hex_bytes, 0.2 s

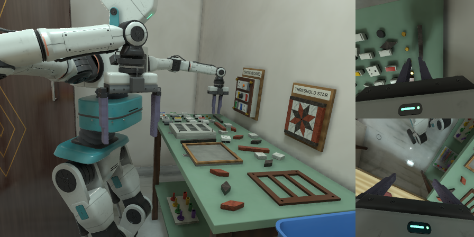R -114 211 621, 0 100 0, 83 0 56, 128. L 271 333 1551, 0 100 -1, 98 1 21, 25. Base. Camera 392, 1 25 97, 100 -6 0

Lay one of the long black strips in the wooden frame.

8008008008008008000008F68CB8727FD8048B0CD0800800800
